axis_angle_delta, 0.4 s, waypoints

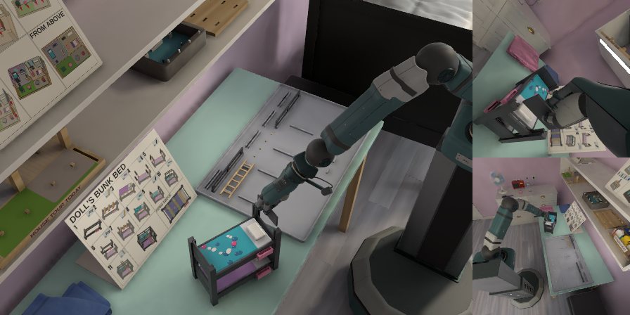R 563 -441 264, -1 -26 -96, 90 -43 10, 0, tips 15 39 124, 25 52 125, 6 54 125. Base. Camera 1358 -3 1508, -55 -37 -75, -55 83 -1

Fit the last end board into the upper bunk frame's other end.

position: -0.3 -0.3 -1.0; rotation: -0.22 0.92 -0.33 0.2; thumb: 0.3 2.0 -0.8; index: -0.3 -0.9 -0.3; middle: -0.1 -0.8 -0.4
base: 0.0 0.0 0.0
